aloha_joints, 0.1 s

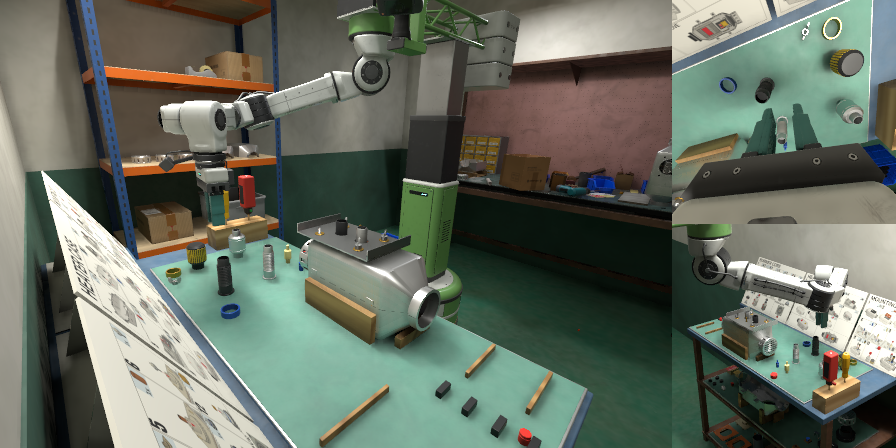R joints 43 72 -89 80 -108 88 45, 855 5 183, -1 0 -100, -15 -99 0, 26. Torso joints 507. Base. Camera 1144 732 407, -65 -70 -30, -74 68 2
[0.759, 1.250, -1.555, 1.398, -1.884, 1.538, 0.789, 0.28, 0.507, 0.000, 0.000, 0.000]

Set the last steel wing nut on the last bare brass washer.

[0.729, 1.203, -1.560, 1.201, -1.919, 1.445, 0.732, 0.28, 0.507, 0.000, 0.000, 0.000]
